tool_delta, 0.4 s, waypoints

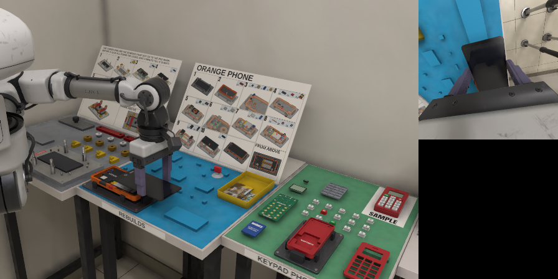R -117 477 850, 0 100 -1, -59 0 -81, 78. Base. Camera 550, 1 39 92, 100 -3 0

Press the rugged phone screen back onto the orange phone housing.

R413497508500499500490 B500500500
